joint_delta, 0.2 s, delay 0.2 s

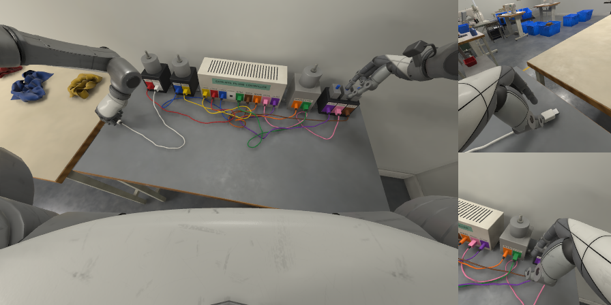R joints 111 108 -120 116 -94 35 -126, 528 -395 1047, 9 33 -94, 96 -26 0, 13, tips 15 30 134, 17 71 135, 7 47 80, -11 43 71. L joints 86 63 -116 80 -95 90 8, 564 496 873, 23 35 -91, 83 -56 0, 13, tips 15 -30 134, 16 -72 136, 7 -47 80, -11 -43 71. Torso joints 709. Base. Head 0 62. Camera 118 -1 1389, 47 0 -88, 0 -100 0

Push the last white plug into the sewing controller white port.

R500500500501500500500499t500499499i500500501m500500500r500499500 L450464506418510475496499t500501500i500500500m500500500r500499500 B500500500
